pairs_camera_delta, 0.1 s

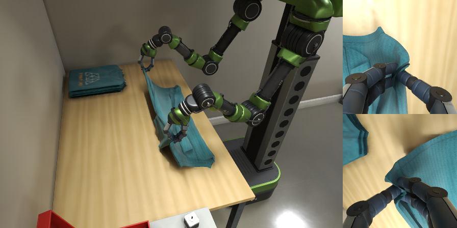R -155 -265 1426, -24 80 55, 97 20 13, 0, tips 0 -6 144, 12 4 147, -12 4 146. L 5 103 1031, -23 80 56, -96 -10 -25, 0, tips 0 4 144, 12 -11 146, -12 -10 146. Base. Camera 1716, 1 -77 -64

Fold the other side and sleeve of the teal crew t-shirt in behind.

R: position x=+4 y=-2 z=+0 thumb thumb_x=+0 thumb_y=+31 thumb_z=-21 index index_x=+0 index_y=-27 index_z=-16 middle middle_x=+0 middle_y=-24 middle_z=-14 | L: position x=+4 y=-1 z=+0 rotation rx=+0.0 ry=-0.3 rz=+0.3 thumb thumb_x=+0 thumb_y=-29 thumb_z=-21 index index_x=+0 index_y=+25 index_z=-13 middle middle_x=+0 middle_y=+26 middle_z=-14 | base forward=+0 left=+0 turn_left=+0.0
